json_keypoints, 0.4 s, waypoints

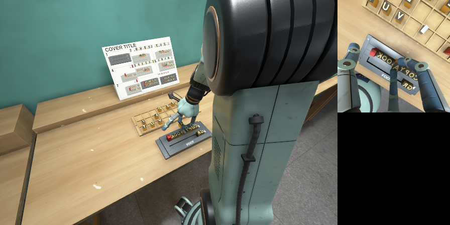R 259 -231 86, 22 13 -97, -35 -91 -20, 67, tips 0 -87 145, 16 9 147, -16 9 147. Base. Camera 28 146 577, 45 -57 -69, -78 -62 0
{"arm": {"points": [232.6, -246.7, 202.1, 274.1, -191.3, 94.8, 243.5, -270.8, 77.2], "thumb": [0.0, -87.5, 144.7], "index": [16.1, 9.1, 147.0], "middle": [-16.2, 8.7, 147.1]}, "base": [0.0, 0.0, 0.000]}

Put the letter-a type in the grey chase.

{"arm": {"points": [163.6, -265.5, 187.6, 204.3, -218.8, 78.7, 178.5, -284.7, 64.7], "thumb": [0.0, -87.7, 144.6], "index": [6.5, 8.1, 143.2], "middle": [-6.5, 7.9, 143.3]}}
